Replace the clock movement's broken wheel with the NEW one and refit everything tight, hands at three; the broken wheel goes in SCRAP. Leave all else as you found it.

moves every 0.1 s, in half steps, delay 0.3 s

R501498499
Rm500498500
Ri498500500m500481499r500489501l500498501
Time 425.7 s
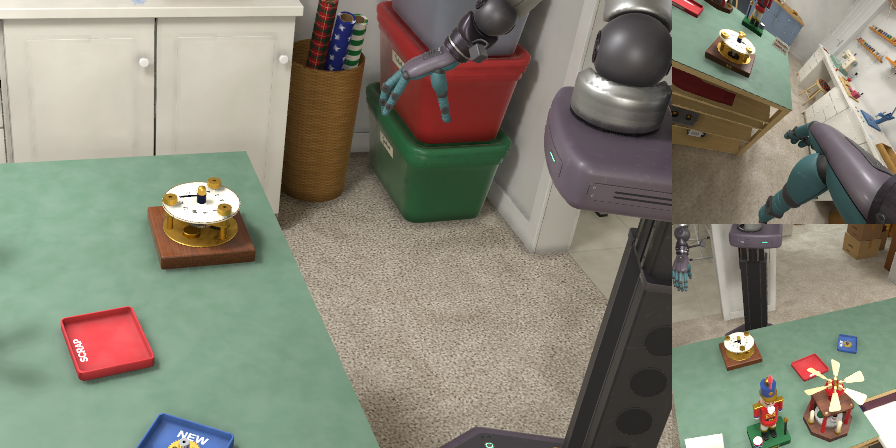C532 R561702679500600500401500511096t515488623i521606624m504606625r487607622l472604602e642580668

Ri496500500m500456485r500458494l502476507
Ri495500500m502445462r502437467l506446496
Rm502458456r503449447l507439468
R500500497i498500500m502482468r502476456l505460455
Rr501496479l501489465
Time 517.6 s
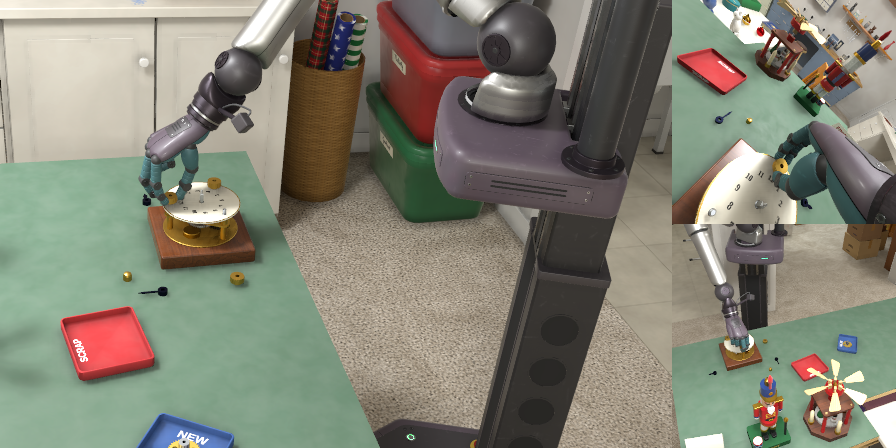C532 R454716611499600501413500450014t514531624i523559626m506561625r490543556l478542551e523594654

R500498503501400499500
R500496500501444499500
R500494500
R500492500
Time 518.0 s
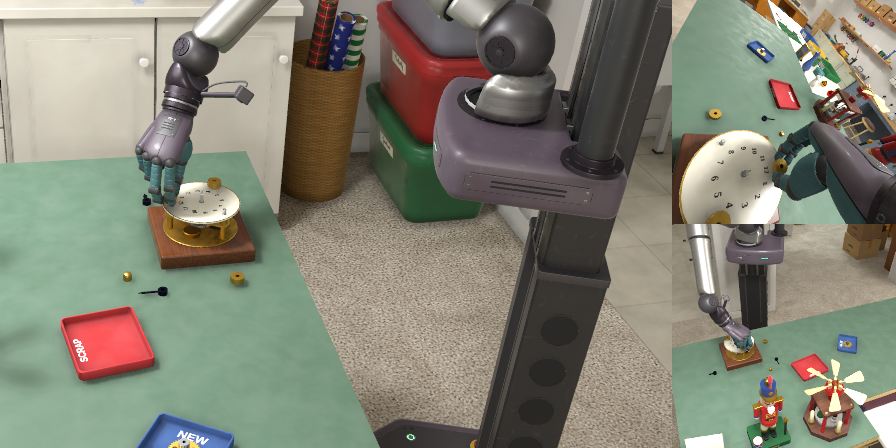C532 R454716611499600500487500401014t514531624i523559626m506561625r490543556l478542551e513601645

R500492500
hold
hold
hold
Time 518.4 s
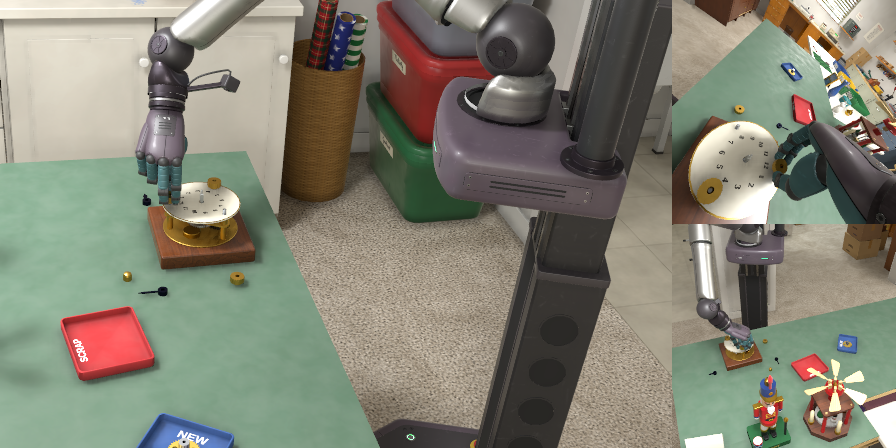C532 R454715611500600500502500400014t514531624i523559626m506561625r490543556l478542551e512601644

hold
R500496500
R501492501
R503484500
R503480500
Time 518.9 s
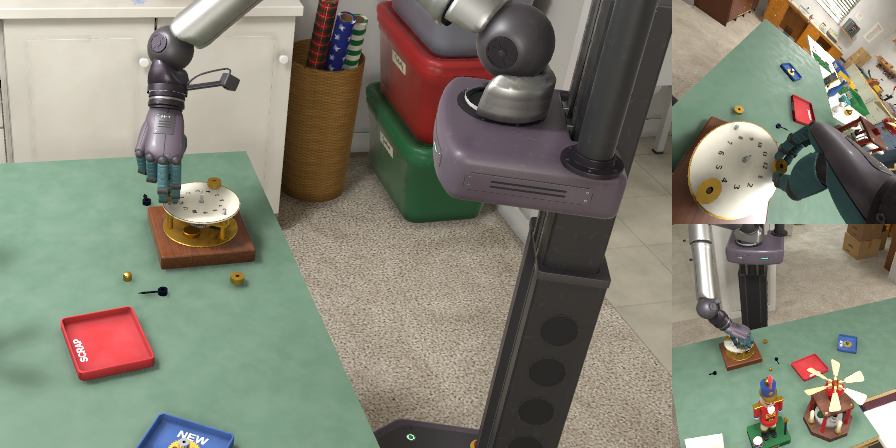C532 R454715611500600500502500400014t514531624i523559626m506561625r490543556l478542551e512601644

hold
hold
hold
Rt503517495
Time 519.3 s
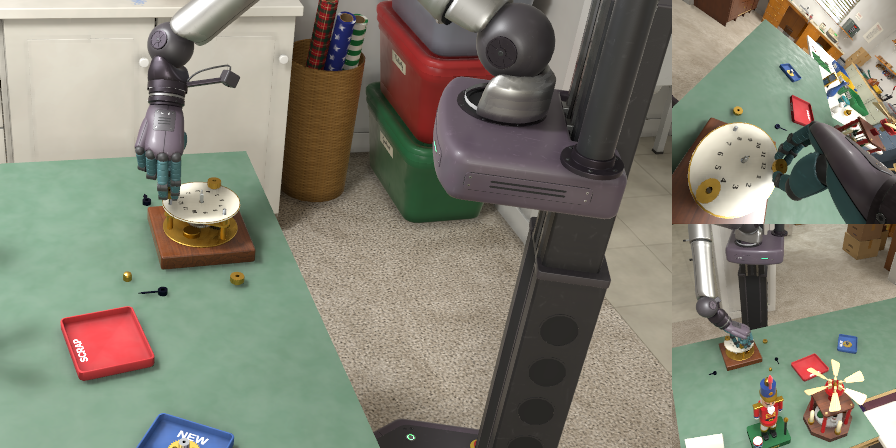C532 R454713611500600500502500400014t514531624i523559626m506561625r490543556l478542551e513600644

hold
hold
hold
hold
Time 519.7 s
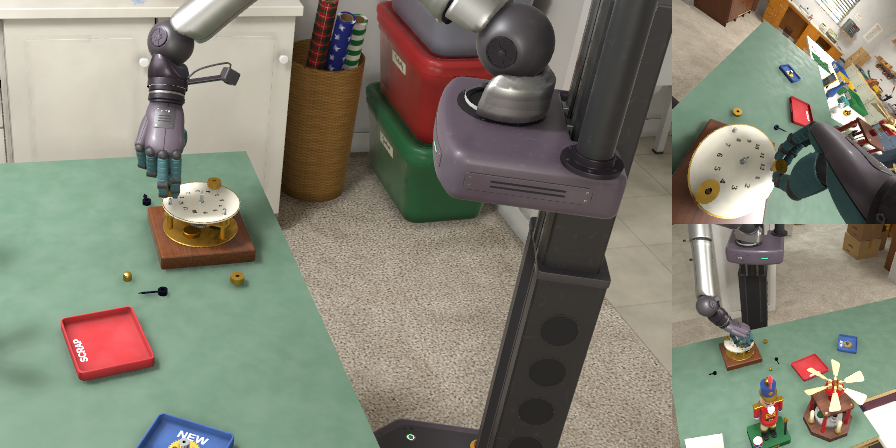C532 R454712611500600500502500400014t515531624i523559626m506561625r490543556l478542551e513599644

hold
R496492504500526500500
R489488509500552500500
R483488515500578500500
R479494516499590501500
R478500518499596501500
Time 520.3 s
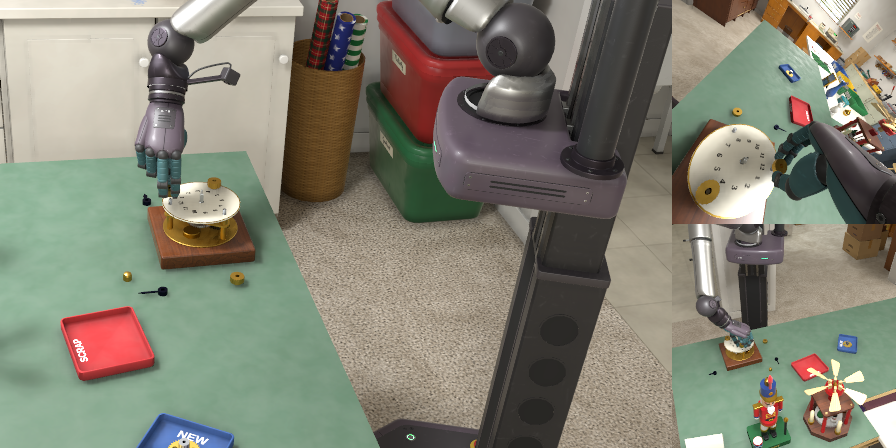C532 R453712611500600500495500400014t515531624i523560626m506561625r490543556l478542551e514598645

R478504518499598501500
R478506518500598500500
R479508516500598500500
R479508516500598500500
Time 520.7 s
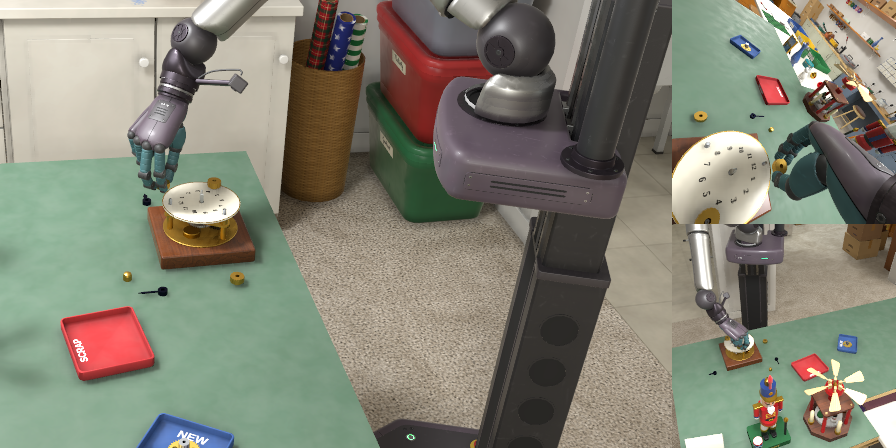C532 R450711614500600500451500413014t515531624i523560626m506561625r490543556l478542551e518594647

R478510518501600501500
R478510518501598501500e489516498
R478512518501598501500e478524491
R479514516500598500500e471526481
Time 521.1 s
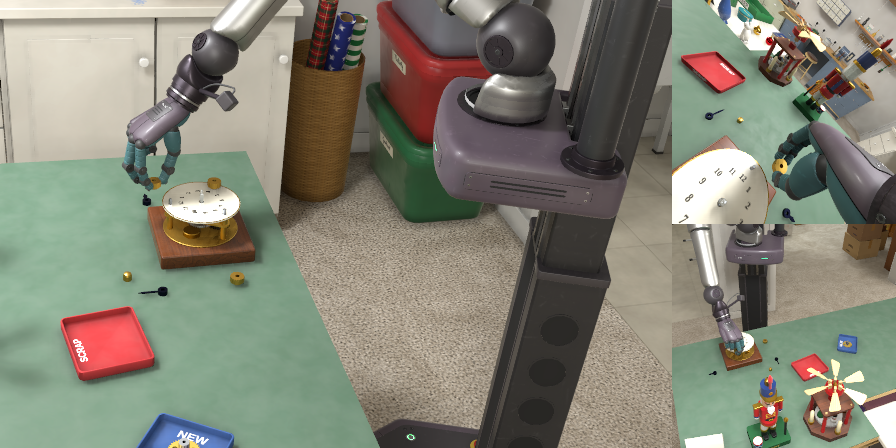C532 R446713617500600499411500454014t515531624i523560626m506561625r490543556l478542551e521591648

R478516515500598500500e459530467
R478518515501598499500e453534456
R476518513501598499500e449544452
R478520515503598500500
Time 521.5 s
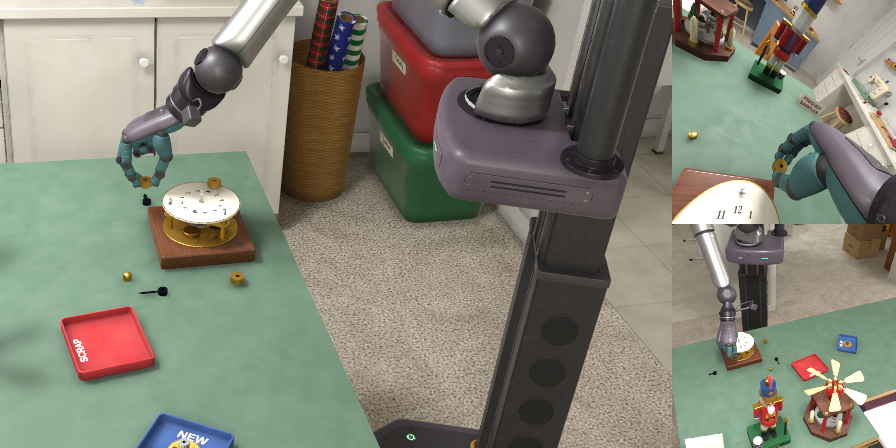C532 R441715620500600499401500511014t515531624i523560626m506561625r490543556l478542551e518594647

R476524516503598500500
R476528516503598500500
R476532516500598500500
R478538515500598500500
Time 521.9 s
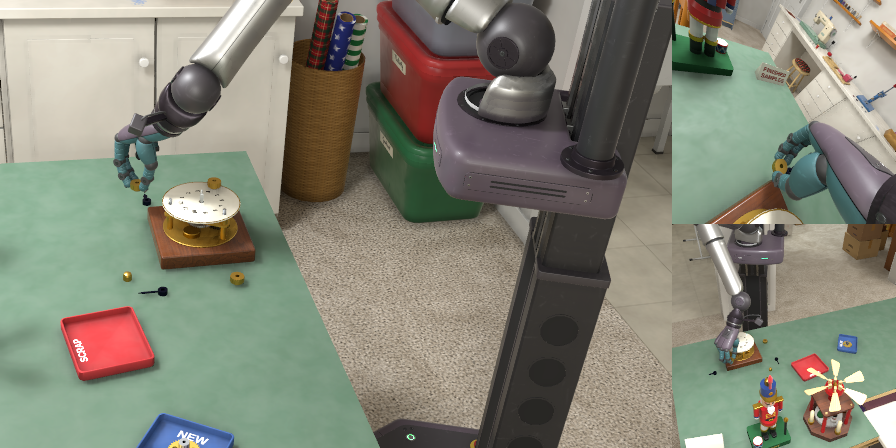C532 R437718623500600499424501565014t515531624i523560626m506561625r490543556l478542551e510600640

R479546516500594500500
R483558512501578499500
R488566510501560499500
R495554506500534500500
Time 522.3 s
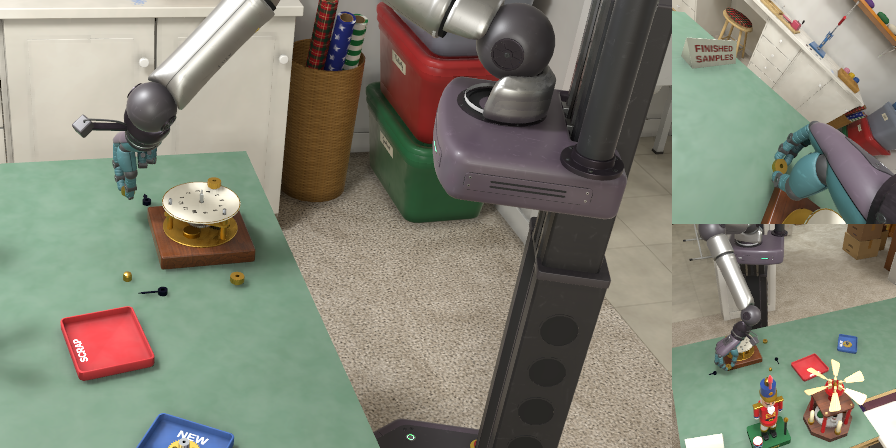C532 R433724625500600499472501596014t515531624i523560626m506561625r490543556l478542551e502613631

R499536504
hold
R501506501501500501500
R501500501
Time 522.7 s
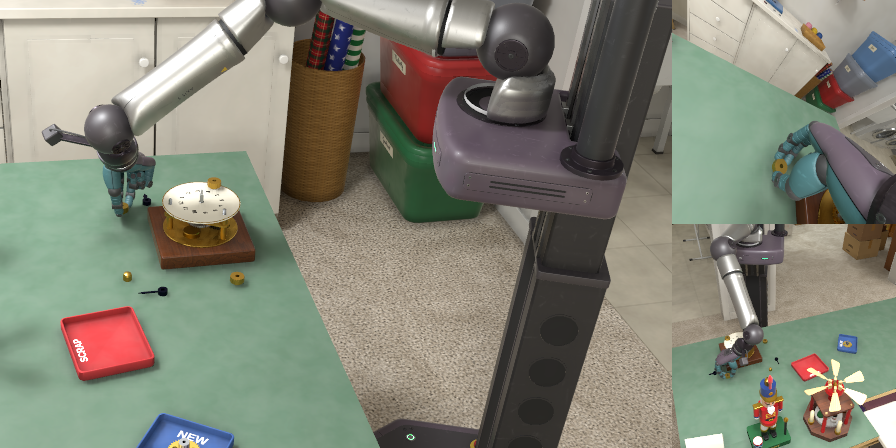C532 R430735627500600500513500599014t515531624i523560626m506561625r490543556l478542551e497632623

hold
hold
hold
hold
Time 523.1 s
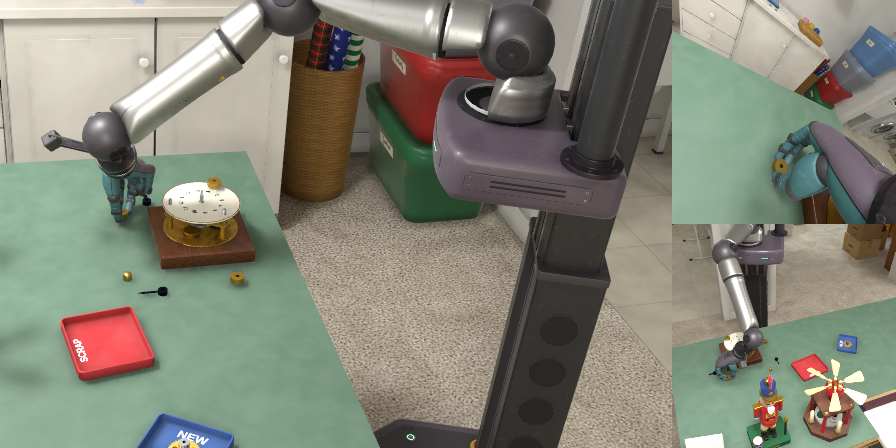C532 R430736627500600500514500599014t515531624i523559626m506561625r490543556l478542551e497632622

R503498503
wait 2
Rt501509498i499495499m500496499
R501498501t500499500i500499500m500499500
Rt500498500i500502500m500502500
Rt500496500i500504500m500504500
Rt500494500i500510500m500508500r500499502l500499501
Rr500497503l501497503
Rt500498500r500499505l500499504
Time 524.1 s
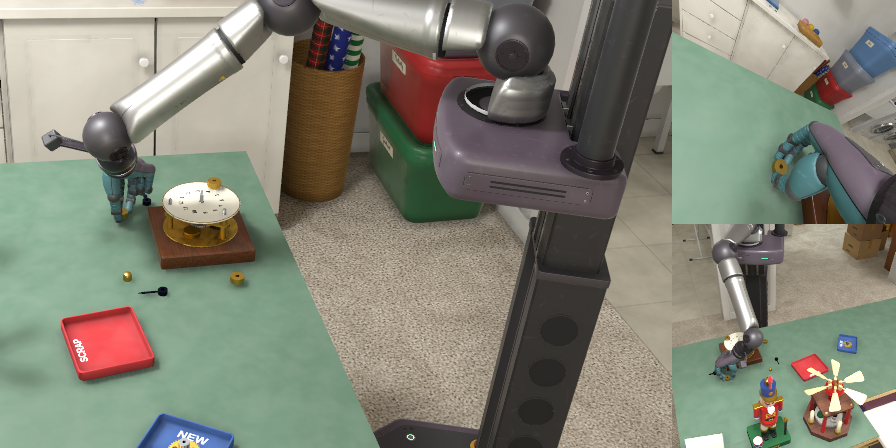C532 R430736628500600500513500599017t515529625i524560626m506562626r490543556l478542551e497632622

Ri500501500r500499504l500499503
Ri500499499l501499506
Rr500500502
R504486501500502500500r500500502
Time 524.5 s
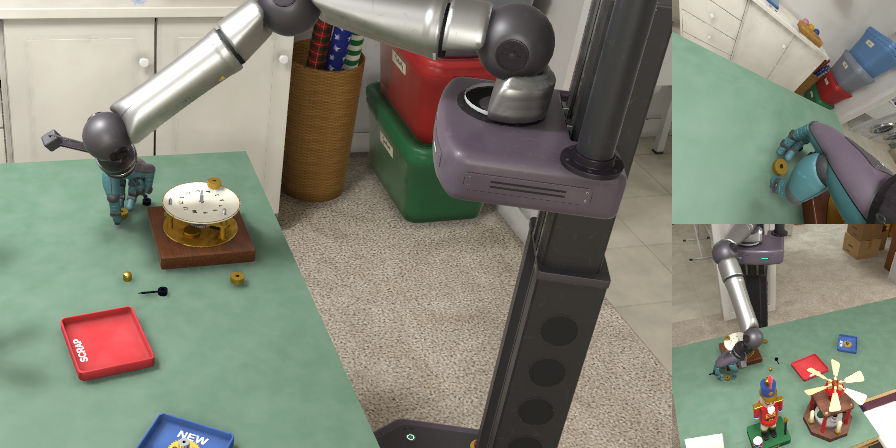C532 R430736628500600500513500599031t515524625i524570626m506570626r490541560l478540554e497632622

R506464500500506500500r500500502
R516440501500526500500r500500502
R533422500499558501500r500500502
R550422500500586500500r500500502
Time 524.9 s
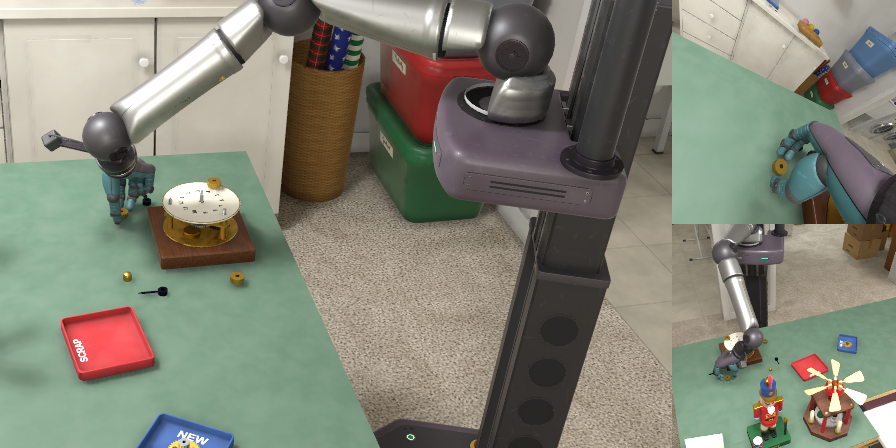C532 R430736628500600500514500599030t515524624i523569625m506570626r490541563l479539559e497632622

R557430501500604500500
R561444499499610499500
R559452501499614499500
R559460501499614499500
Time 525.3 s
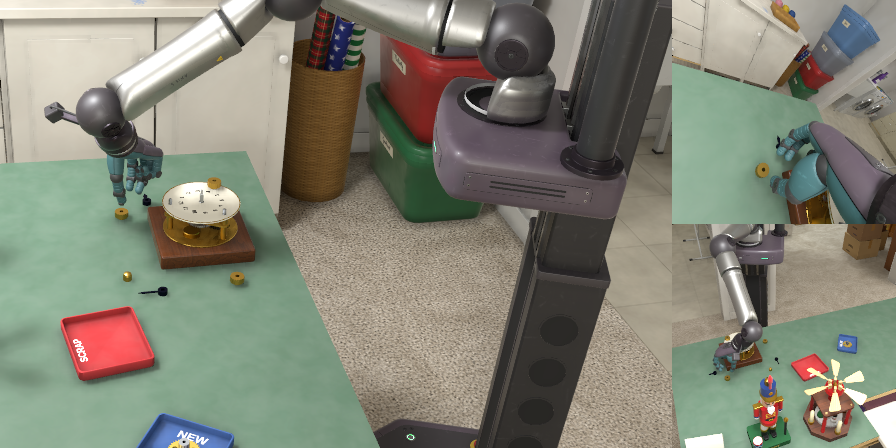C532 R434725628499600500540500592030t515524624i523569625m506570626r490541565l479539559e498626624

R557464501499614499500
R555470500499614499500
R554472501499614499500
R551476501499614499500
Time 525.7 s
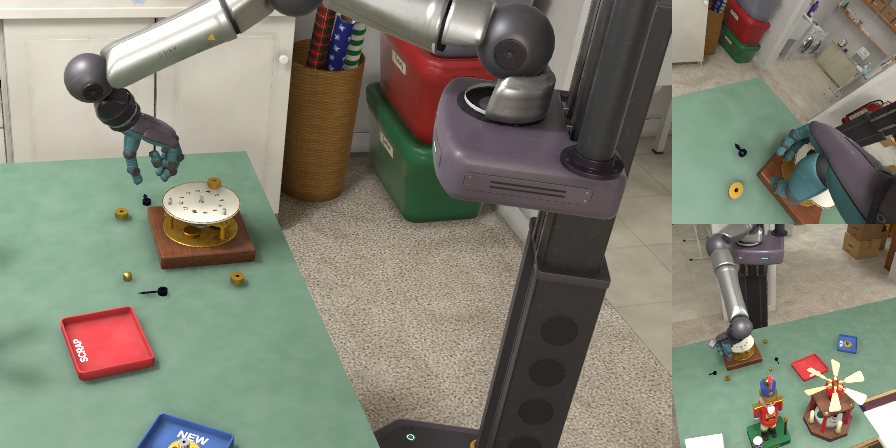C532 R445715627499600500591501541030t515524624i523569625m506570626r490541566l479539559e500626631

R548478501499614499500
R547482500499614499500
R547484500499614499500e584482609
R544486500497614500500e600494616
